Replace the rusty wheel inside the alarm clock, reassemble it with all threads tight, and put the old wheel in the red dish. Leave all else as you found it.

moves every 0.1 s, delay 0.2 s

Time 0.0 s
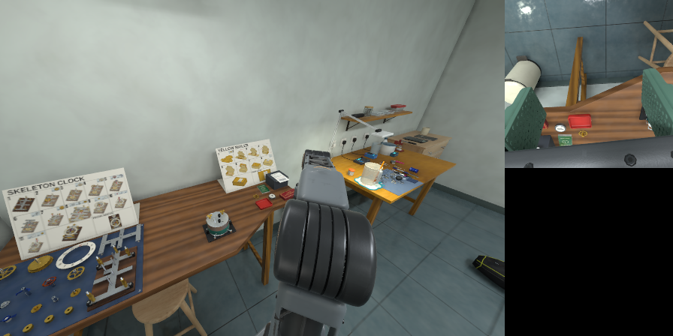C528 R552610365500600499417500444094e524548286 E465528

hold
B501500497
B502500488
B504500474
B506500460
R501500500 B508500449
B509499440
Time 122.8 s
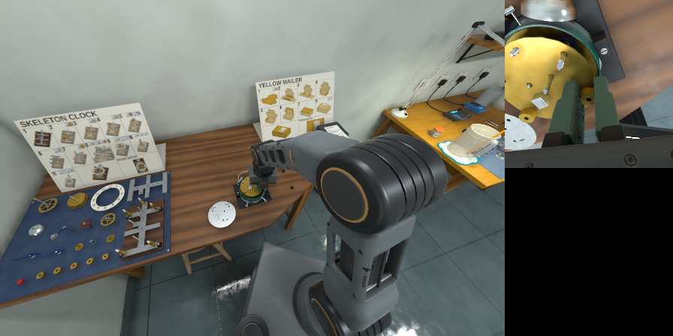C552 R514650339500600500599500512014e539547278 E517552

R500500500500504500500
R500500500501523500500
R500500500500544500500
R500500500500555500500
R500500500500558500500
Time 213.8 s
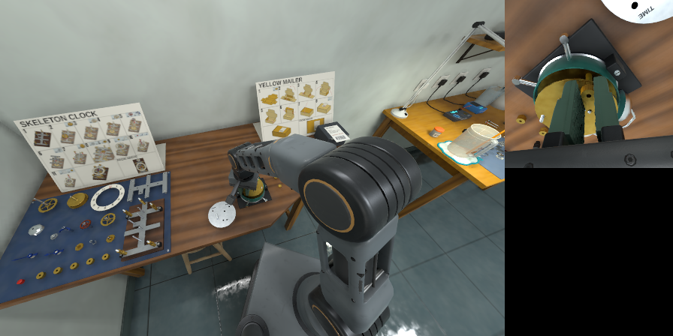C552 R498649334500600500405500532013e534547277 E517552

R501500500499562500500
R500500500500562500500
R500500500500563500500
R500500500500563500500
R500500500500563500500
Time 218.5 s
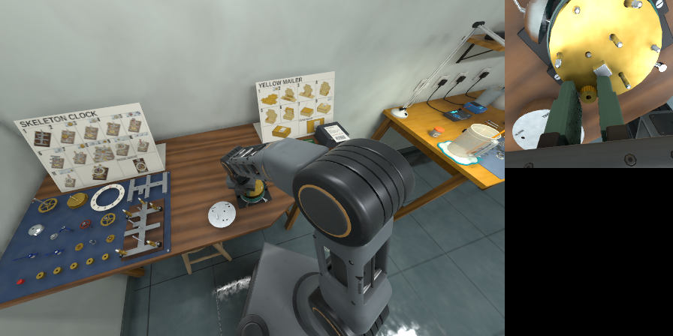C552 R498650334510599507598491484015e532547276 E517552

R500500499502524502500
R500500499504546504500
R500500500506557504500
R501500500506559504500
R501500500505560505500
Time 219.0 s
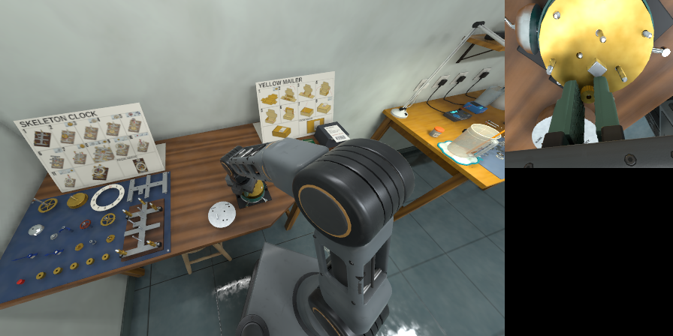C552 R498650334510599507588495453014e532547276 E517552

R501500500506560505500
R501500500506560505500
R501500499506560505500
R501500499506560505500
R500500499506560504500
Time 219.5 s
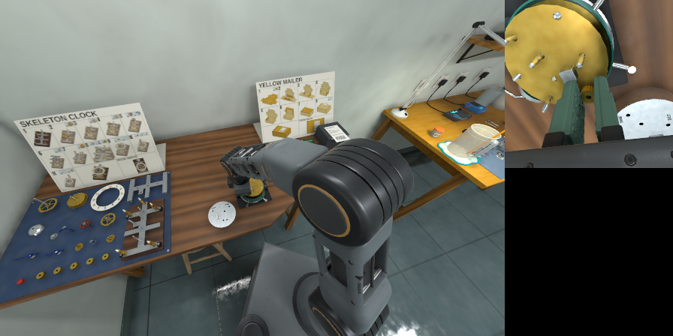C552 R498650334510599507501507400013e532548276 E517552

R500500499506560504500
R501500499506560504500
R501500499506560504500
R501500499506560504500
R501500499506560504500
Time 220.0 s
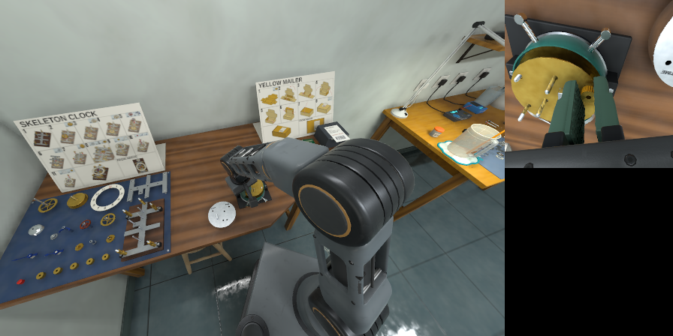C552 R498650334510599507418512444014e532547276 E517552

R500500499505560505500
R500500499505559505500
R500500499506559505500
R500500500506560504500
R501500500506560505500
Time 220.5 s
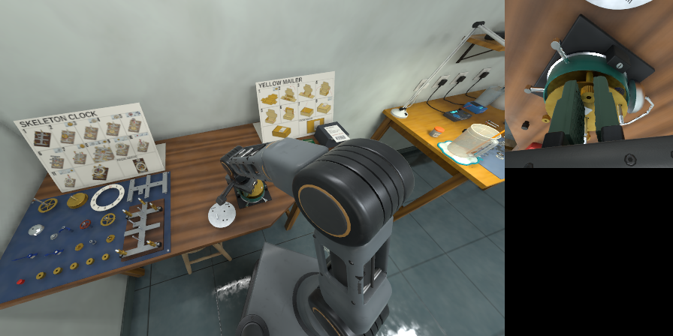C552 R498650334510599507412505546013e532548276 E517552

R501500500506560505500
R501499499506560505500
R501499499506560505500
R500500499506556504510
R500500499504536502507
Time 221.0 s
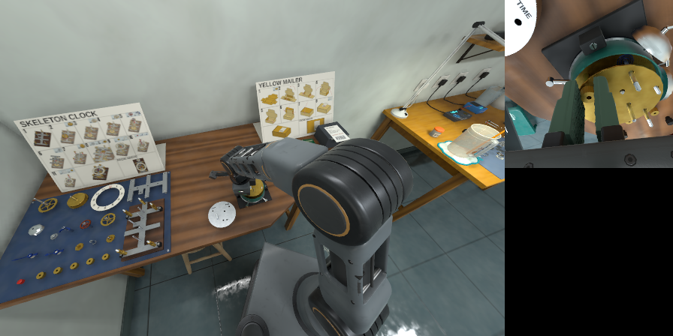C552 R498650334510599506509493599013e532548276 E517552

hold
R501500499501502500500
R500499500
hold
R500500500500496500500
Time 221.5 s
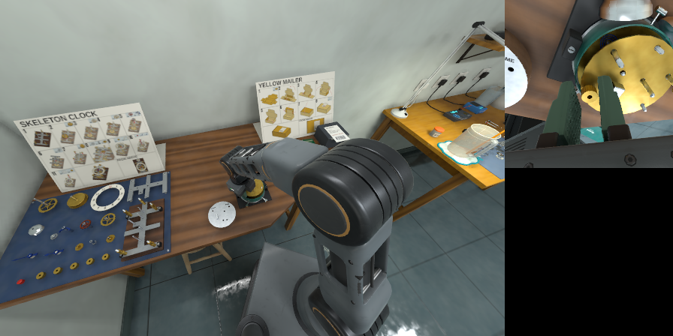C552 R498650334510599507559489580020e532548276 E517552

R500500500498475498500
R500500500496452496500
R500500500494440495500
R501500500494438495500
R500500500494438495500
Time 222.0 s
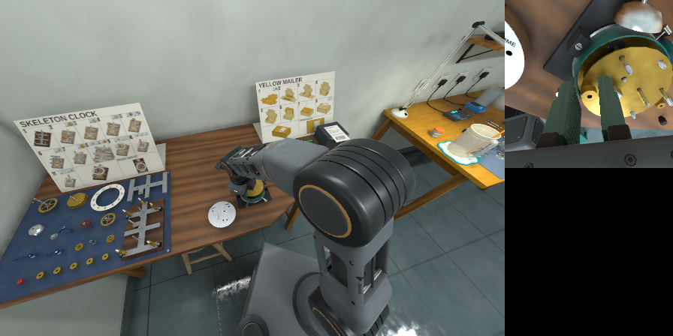C552 R498650334510599507528490595020e532547276 E517552

R500500500494438495500
R500500500494438495500
R501500500494438496500
R500500500494438496500
R500500500494438495500
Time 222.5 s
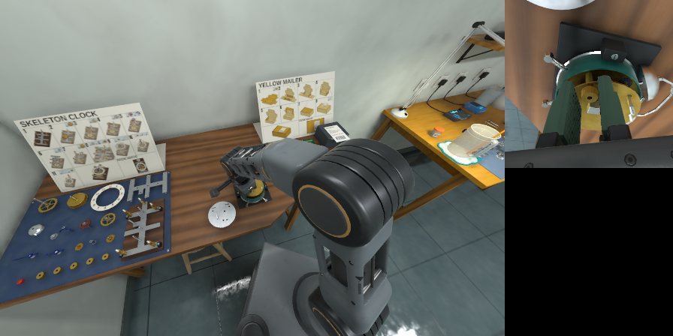C552 R498650334510599507427503568020e532547276 E517552

R500500500494438495500
R500500500494438495500
R500499500494437495500
R500499500494437495500
R500500500494438495500
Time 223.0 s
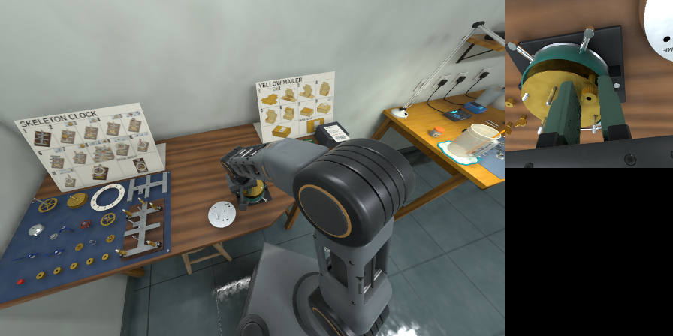C552 R498650334510599507408512464020e532547276 E517552

R500500500494438495500
R500500500494438495500
R500500500494438496500
R500500500494438496500
R501500500494438495500
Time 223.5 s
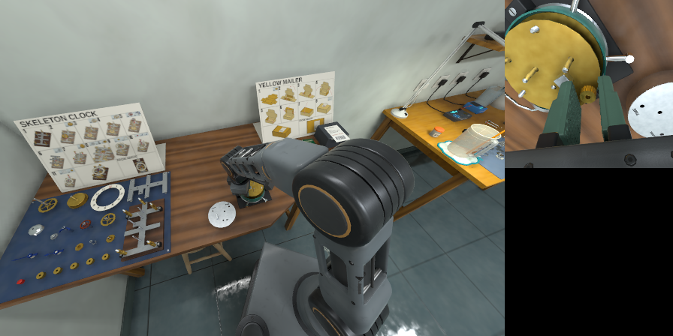C552 R498650334510599507494508400020e532547276 E517552

R501500500494438495500
R500500500495442496500
R500500500497462497500
R500500500499485499500
hold
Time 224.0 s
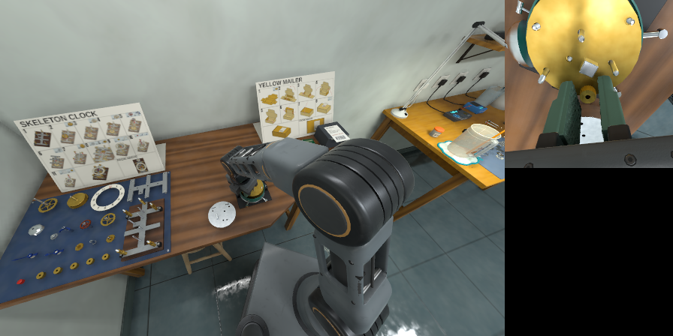C552 R498650334510599507586495449020e532547276 E517552

hold
R500500500500500500480
hold
hold
hold
hold
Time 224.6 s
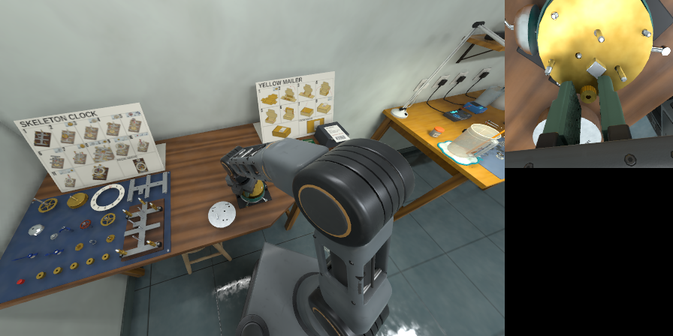C552 R498650334510599507592494461020e532547276 E517552

hold
R501499500500504500500
R501499500502523502500
R501499500504544503500
R501499500505555504500
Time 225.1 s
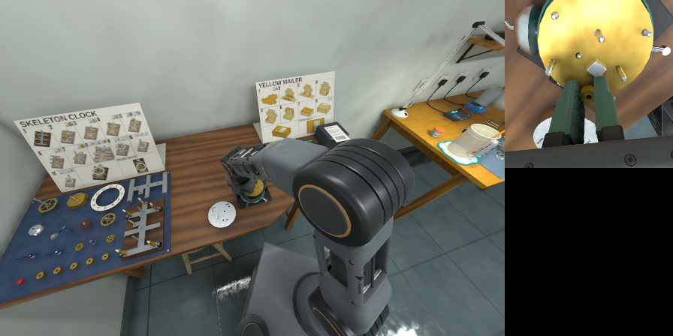C552 R498650334510599507591494459013e532547276 E517552

R501500500506557504500
R501500500506557504500
R501500500506557504500
R501500499506557505500
R501500499506557505500
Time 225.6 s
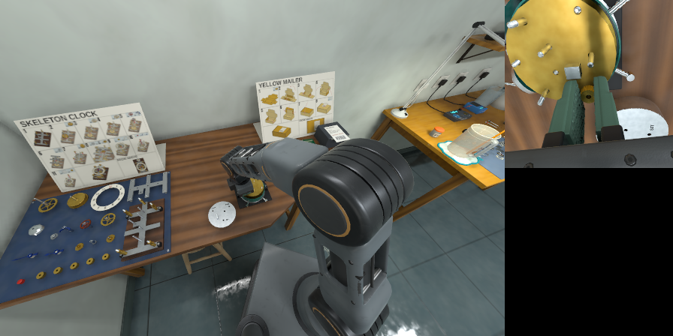C552 R498650334510599507524504403013e532548276 E517552

R501500499505557504500
R501500499505558504500
R501500499506557504500
R501500499506557504500
R501500499505557504500
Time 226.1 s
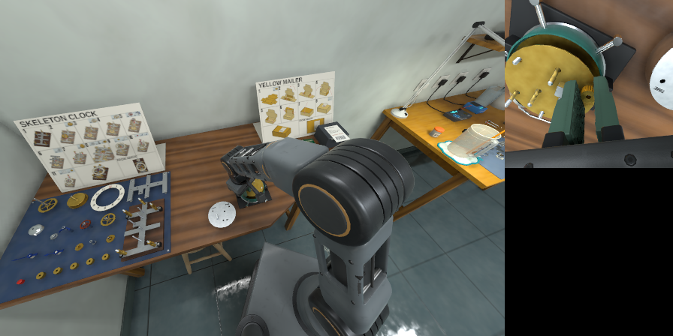C552 R498650334509599507430511430013e532547276 E517552

R501500499505557504500
R501500499505557504500
R500500499505557504500
R500500499505557504500
R500500499505557504500
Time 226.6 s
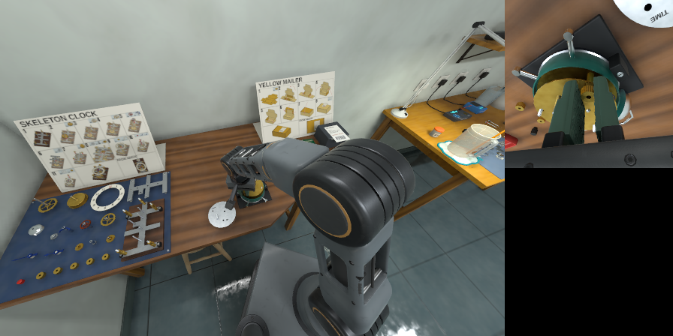C552 R498650334510599507403508525013e532547276 E517552

R500500499506557505500
R500499499506558505500
R500499500506557505500
R500499499506557505500
R500499500506557504500
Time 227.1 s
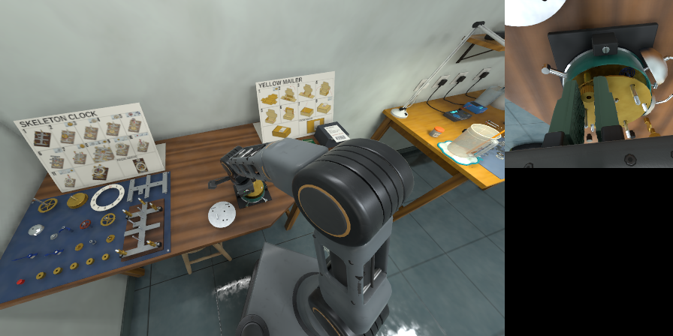C552 R498650334510599507471496596013e532548276 E517552

R500499500505553504510
R500499500504534503507
R500499500502514501500
hold
R500500500500496499500
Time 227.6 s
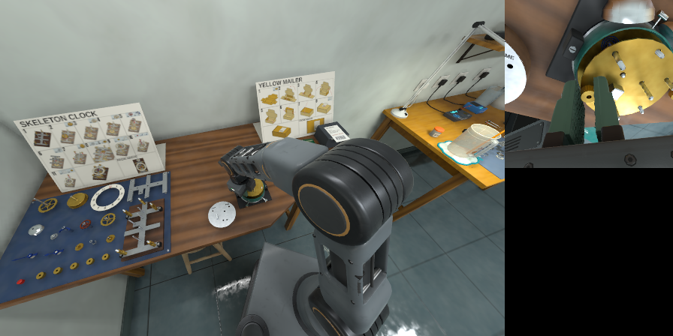C552 R498650334509599506557489581013e532548276 E517552

R500501500498475498500
R500500499496452497500
R501500500495440496500
R501500500494438495500
R500500500494438495500
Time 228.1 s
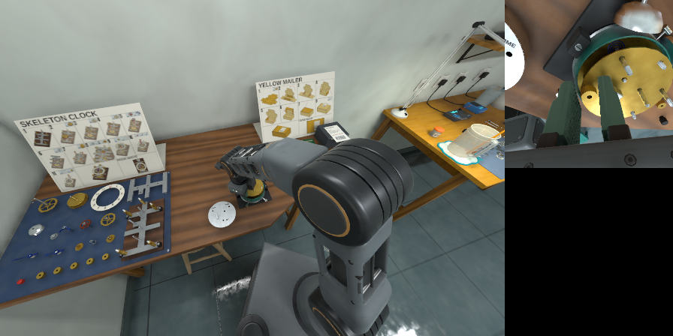C552 R498650334510599507539490591020e532548276 E517552

R500500500494438495500
R500500500494438495500
R500500500494437495500
R500500500494437496500
R500499500494438496500
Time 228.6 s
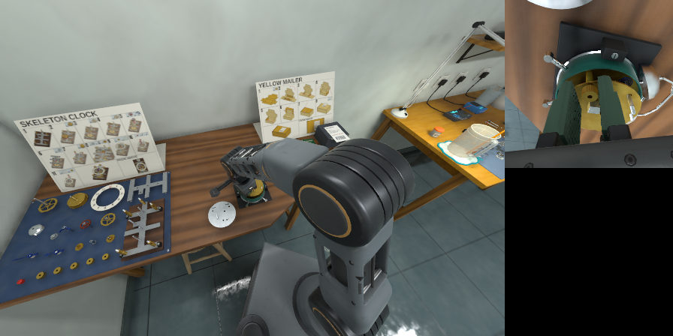C552 R498650334510599507427503568020e532547276 E517552

R500500500494438495500
R500500500494438495500
R500500500494438495500
R501499500494438495500
R500500500494438495500
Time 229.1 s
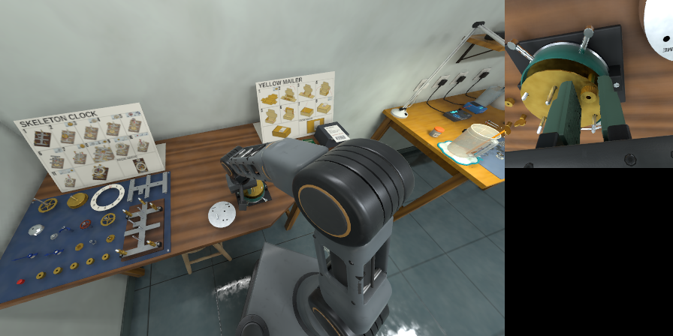C552 R498650334510599507408512463020e532547276 E517552

R500500500494438495500
R500500500494438496500
R500500500494438496500
R500500500494437495500
R500500500495442495480
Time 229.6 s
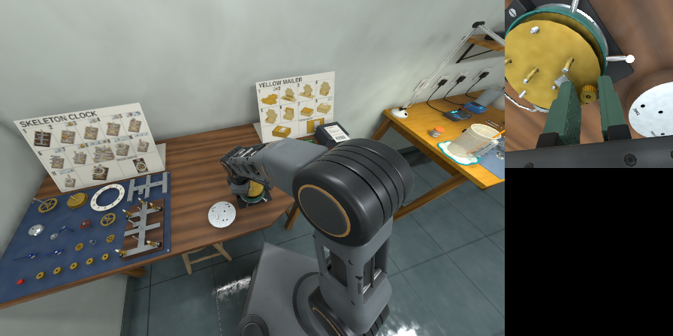C552 R498650334510599507493508401020e532547276 E517552

R500500500497463497500
R501500500499485499500
hold
hold
hold
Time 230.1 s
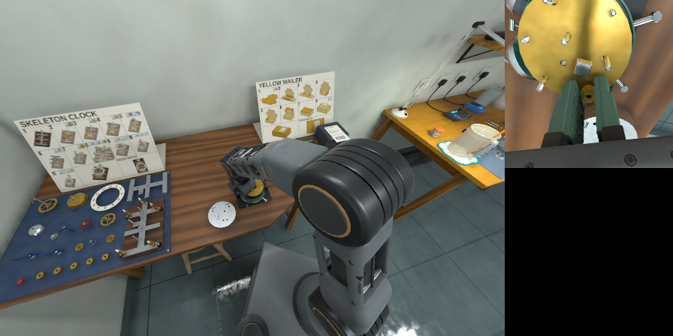C552 R498650334510599507565499424014e532547276 E517552

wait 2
R501500500502522502500
R501500500504543503500
R501500500505553504500
R501500500505553504500
R501500500505554505500
